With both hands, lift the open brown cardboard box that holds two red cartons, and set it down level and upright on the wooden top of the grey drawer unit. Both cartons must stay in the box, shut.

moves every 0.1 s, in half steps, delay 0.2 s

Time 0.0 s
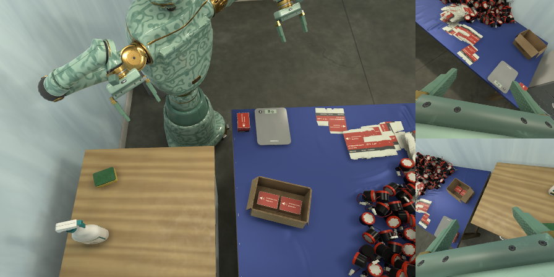C563 R434703378543575449417511446110e348699403 L584743497535567434413497450110e543746590

hold
R500504500 L500504500
R500512500e497506506 L500514500e500512500
R502524500e496514513 L500526500e502526498
R502536498e496528513 L500538500e503542496
R502546498e497540510 L502546498e501550494
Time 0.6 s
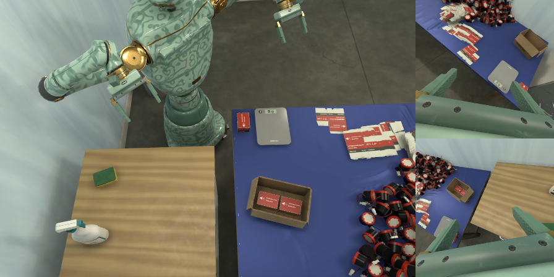C563 R434705378543575449417511446110e348700404 L583745496535567434413497450110e543747590

R500556498e497546508 L502554498e497556494
R500552500e497544506 L500552500e497552494
R500544500e501540506 L500544502e499548496
R500542500e501540506 L500542500500500502500e503548494
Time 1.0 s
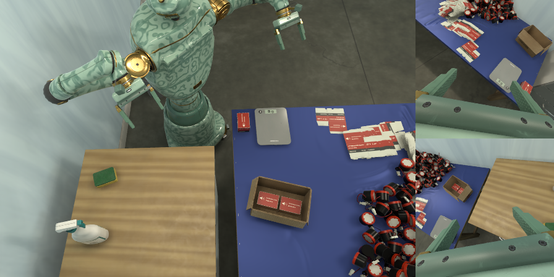C563 R434714378543575449417511445110e347708406 L584754496535567434413497450110e543757589

R500540500502500502500e501538508 L500540500e505546493
R500542500e501540508 L500542500e501548494
R498546502e501544508 L498546500e501552494
R500546500e499546510 L500544500e501552494
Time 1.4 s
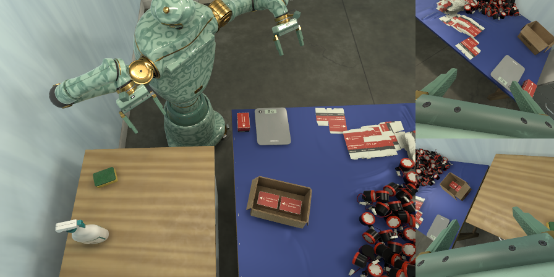C563 R435724378542575450417511446110e347716407 L584764496535567434413496450110e543767588

R500546500e499546510 L500544500e501552494
R498542500e501546510 L500544500e501552494
R498544502e500548512 L500544500e501554492
R498544500e500546514 L500544500e499552492
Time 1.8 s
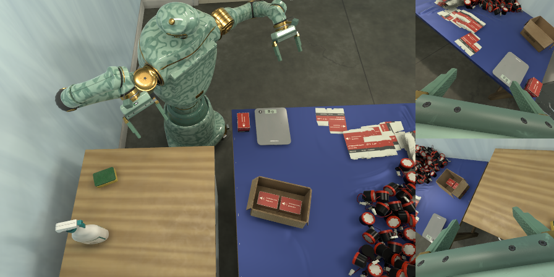C563 R435734378542575450417511446110e347726409 L584774496535567434413496450110e543778587

R500542502e500544516 L498540500e499550494
R498538502498500500500e500542518 L498538502e501548494
R498530502e503540520 L498530502e505544493
R496520502500500498500e501530520 L498520502500500498500e505534495
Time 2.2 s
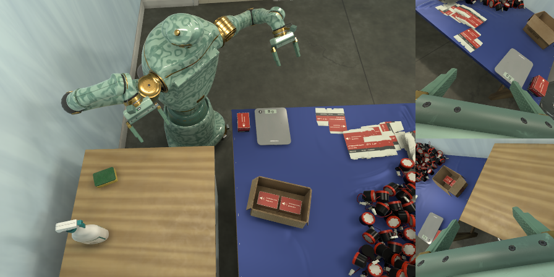C563 R435743378542575450417511446110e348735412 L584783496535567434413496450110e543789585

R496508502e498512518
hold
L498500502
hold
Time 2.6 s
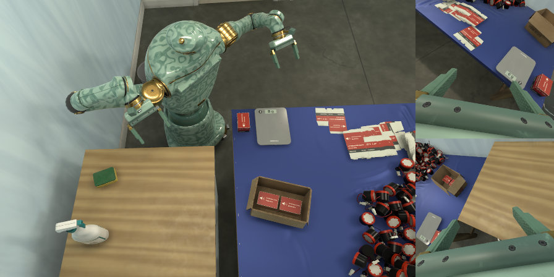C563 R434747378543575449417511446110e348741416 L584786496535567434413497450110e544796584

hold
R510506487499494496500 L498502482492500503500
R522512471501488492500 L497504462487502508500
R536518453502482488500 L496508440479502513500
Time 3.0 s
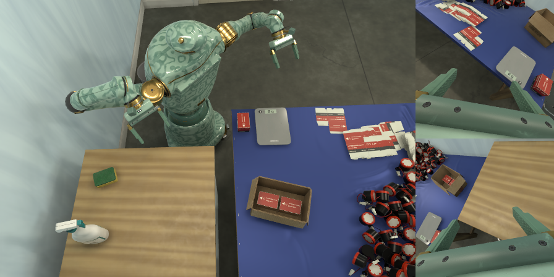C563 R434747378543575449417511445110e348741416 L584786496535566434413496450110e543796584

R545522442504478483500 L495510428476502515500
R554526435504474481500 L491512416472504518500
R562528430502472482500 L490512407470504520500
R567532427500472482500 L489512399469504522500
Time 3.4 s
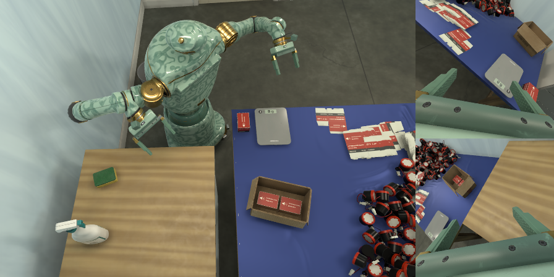C563 R442751368557571458427520435110e349747408 L583788483528559424414481453110e546799581

R570532429498474484500 L487512395471506522500
R572532432496476486500 L486512393473506524500e533540427
R572534434496478488500 L486514393477506525500e528548416
R576536436497478490500 L484514391479506527500e522552404
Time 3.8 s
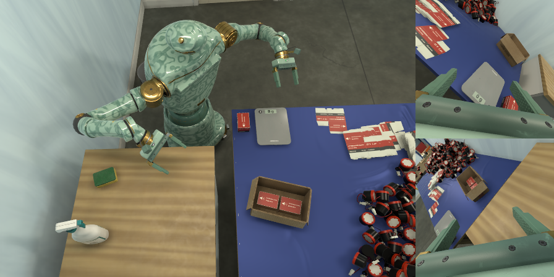C563 R456758353572564472444528422110e355753396 L580791462517546413417459462110e553803571

R577536440495480493500 L482512393483506524500
R577536444493482495500 L483512395485504526500
R580538445494484497500 L480512394487504526500
R582538449492486499500 L478512394491504527500
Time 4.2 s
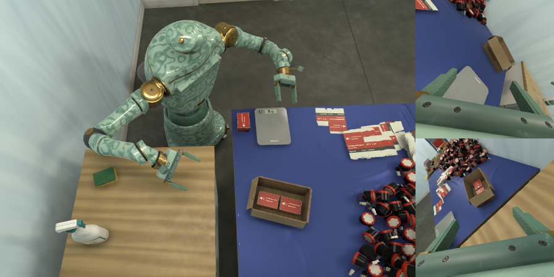C563 R472766341579559482459529413110e366758382 L577794440506536407425440472110e558812553

R583540453492488501500 L481512396495502527500
R585540455493490505500 L481512396497500527500
R587540457491490507500e594522462 L479514396497500527500
R587540459491492507500 L479514396500498528500
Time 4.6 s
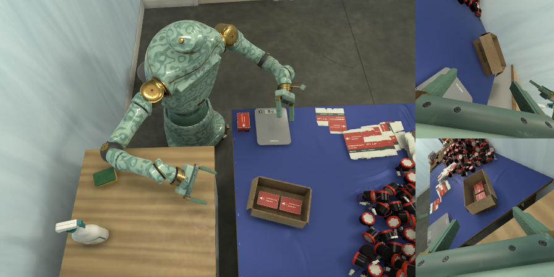C563 R487773332580558487468525409110e382766370 L574797421498532405436427477110e559819531

R586540463491494509500 L477512398504498528500
R586542467492496513500 L477512396506496528500
R589542469490496515460 L477514396508494527500
R591542470490496517500 L477514396510494529500
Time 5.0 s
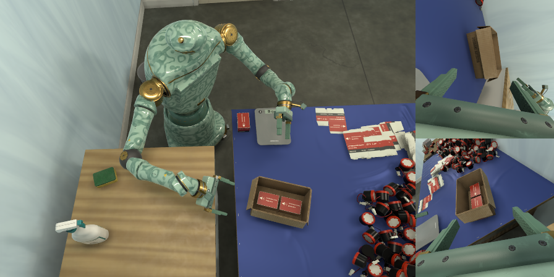C563 R507783322577563489473517405110e402770363 L569800396492531405454415476110e556820511

R587540473490498517500 L475512400512492529500
R582536477490500519500 L476512408511490527500
R570532483492500517500 L480510422511490521500
R557524487494500515500 L484508438510492517500
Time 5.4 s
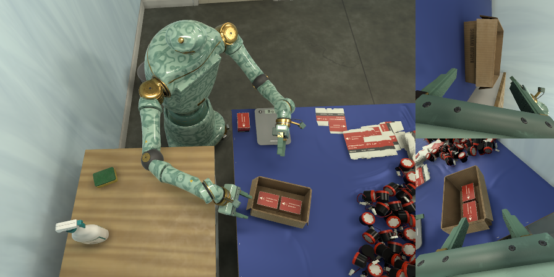C563 R526792316569572487474507404070e426769361 L564803375489536407474409468110e551815491

R545520490495502511500 L485506449510494515500e492468457
R531514494497502508500 L489504465507494511500e502472471
R522510497497502506500 L493502477505496507500e504480483
R510502499 L497500490e501490492
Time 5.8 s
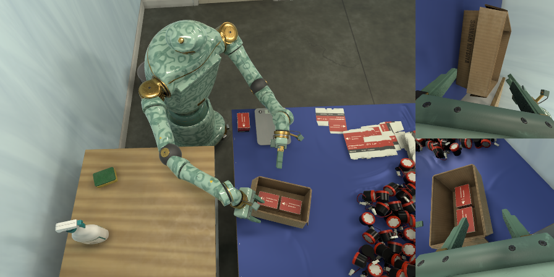C563 R537797313561578484474501403070e445766365 L561805362489541410486409460110e547808478

L498500498e500496498
hold
hold
hold
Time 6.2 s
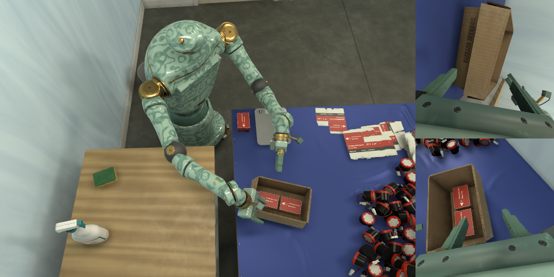C563 R539798313559579483473499404070e450765367 L561805360489542410489410459110e547806476

hold
hold
R498496502 L500496502
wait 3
R502512502 L497506490
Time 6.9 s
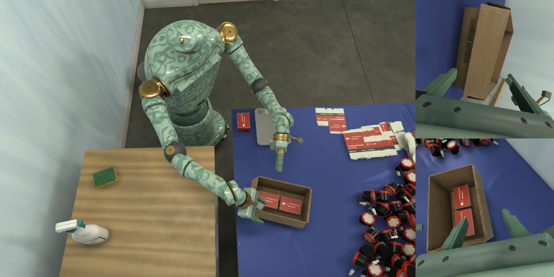C563 R539798313559579483473499404070e450765367 L561805360489542410489410459110e547805476

R506528503500498500500 L495516476500498500500
R509540505 L496522468
R511542505 L496522466500498498500
R510544503502500498500 L496522466
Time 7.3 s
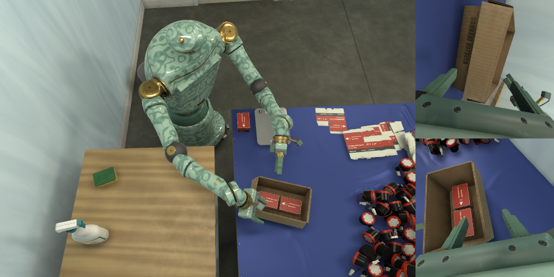C563 R540802313559579484474500403070e451766367 L560808357490542410489410459110e546805474

R510542501 L496522466e491474475
R508538501 L496518468e493472477
R506530499500500500473 L499512476500498500482
R504518499 L498508484
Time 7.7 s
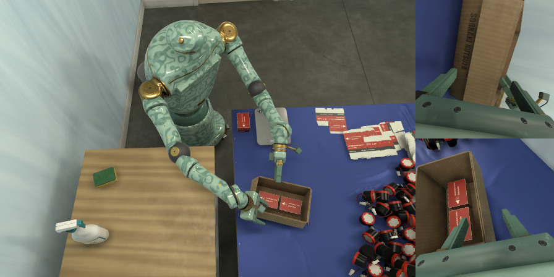C563 R542811314560578485474501403070e453770369 L560812350490542410489410459110e543800468

R502510502 L499504492
R500504502 L498502496
hold
hold
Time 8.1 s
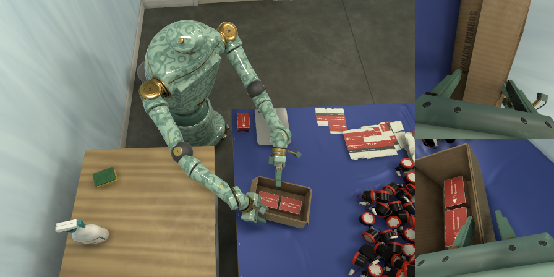C563 R543815314560578485474501403043e456772370 L559814347491542410489410459092e541797465

R500498500498500500466 L500498502500500500466
hold
hold
hold
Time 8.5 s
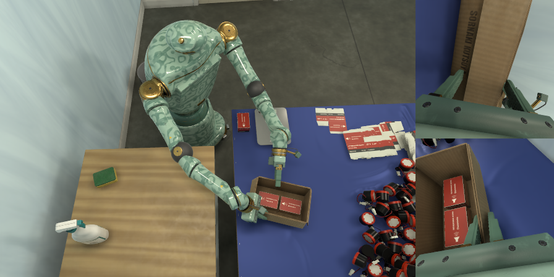C563 R543815313560578484474500403015e456772370 L559815347491542410489410458069e541797465

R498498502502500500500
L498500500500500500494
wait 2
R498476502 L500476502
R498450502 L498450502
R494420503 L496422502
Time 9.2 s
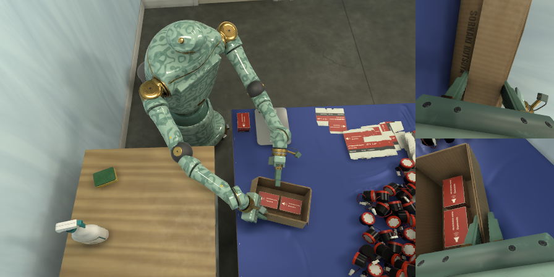C563 R543815313560578484474499403015e455772370 L559814346491542410489410458062e541796465

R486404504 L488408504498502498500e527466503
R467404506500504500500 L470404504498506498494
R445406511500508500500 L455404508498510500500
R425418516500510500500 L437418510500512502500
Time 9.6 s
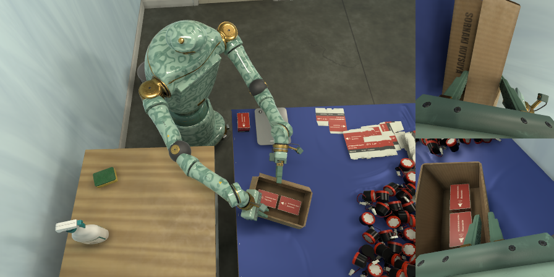C563 R542802313560578484474500403016e454766369 L558801347491543410489410458065e544792465

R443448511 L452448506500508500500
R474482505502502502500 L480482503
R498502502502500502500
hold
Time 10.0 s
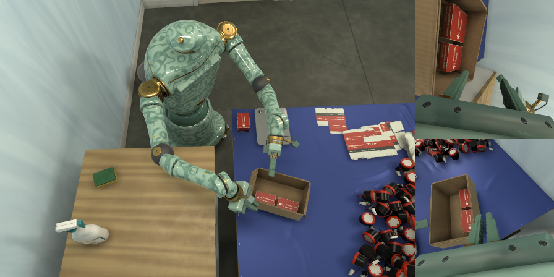C563 R530785315559578480468500405008e437760363 L548785348485542411486410460059e547787464

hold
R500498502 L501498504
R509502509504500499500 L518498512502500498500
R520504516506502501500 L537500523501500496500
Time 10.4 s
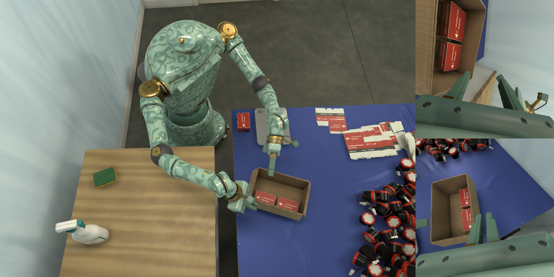C563 R530786316559579481468500405008e437760363 L548785348485542411486409460058e547787464

R531508522508502501500 L555504535503500494500
R540514525506502501540 L564514544503500494540
R543524523504500501540 L565530552501498496540
R544530517502500502540 L559548555502498498540
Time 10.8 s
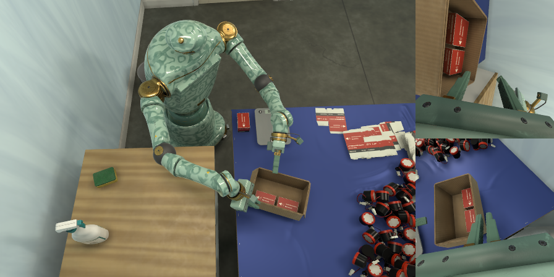C563 R533787318558580483467504406008e441760364 L555785352486544411484410459058e551788468

R540532511498500502526 L543558549500498500519
R531530506494500503500 L527560541500498502500
R523526503494498503500 L514554530501498504500
R518520502494498503500 L507542521499498504500
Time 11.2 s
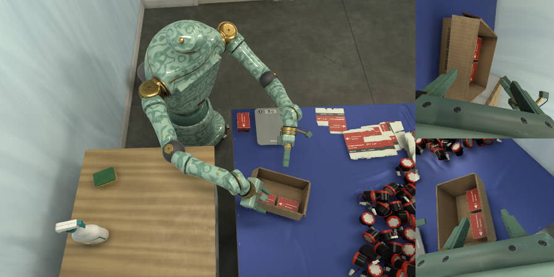C563 R543793322557581485467505406069e450762367 L567794363488545411483411457110e558794477

R512514500 L502530514
R506510501496500501500 L501524510
R502504500 L499510506
hold
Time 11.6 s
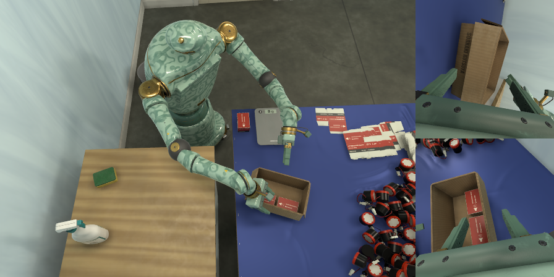C563 R547798322556581482468501405069e455763369 L569804367488544411485411458110e558802483

hold
R500498502
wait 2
L498498500
hold
